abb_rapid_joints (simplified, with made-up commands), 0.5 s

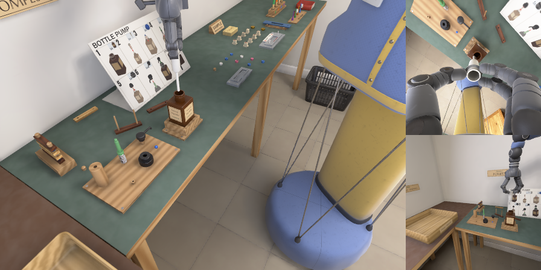R joints 127 45 -121 122 -73 19 -89, 649 -250 306, 1 2 -100, -30 -95 -2, 23, tips 0 -25 158, 15 21 160, -15 21 160. Torso joints 717. Base. Camera 829 449 651, -25 -68 -69, -93 38 -3
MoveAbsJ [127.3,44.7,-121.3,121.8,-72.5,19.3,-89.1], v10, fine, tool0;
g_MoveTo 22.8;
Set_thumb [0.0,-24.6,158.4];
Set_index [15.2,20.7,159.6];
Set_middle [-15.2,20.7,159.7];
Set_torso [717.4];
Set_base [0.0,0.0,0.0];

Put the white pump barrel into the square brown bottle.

MoveAbsJ [128.5,44.8,-122.9,122.5,-71.7,20.3,-88.8], v20, fine, tool0;
g_MoveTo 8.3;
Set_thumb [0.0,-21.8,157.3];
Set_index [15.2,18.6,158.5];
Set_middle [-15.2,18.5,158.9];
